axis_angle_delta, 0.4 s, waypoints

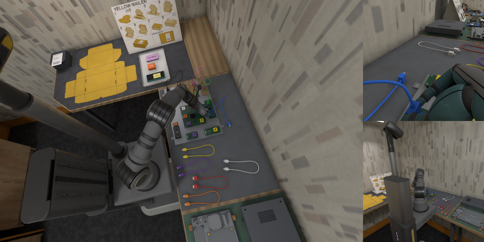R 470 258 45, 69 -1 -73, 2 -100 2, 8, tips 15 23 105, 13 49 105, 5 37 53. Base. Camera 312 -132 903, -2 41 -91, 97 -22 -12

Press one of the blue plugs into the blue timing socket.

position: -0.5 0.1 -0.6; rotation: 0.01 1.00 0.06 8.1; gripper: 0.0; thumb: 0.0 2.6 -1.1; index: 0.5 -2.4 -1.2; middle: 0.0 0.0 0.0
base: 0.0 0.1 0.0
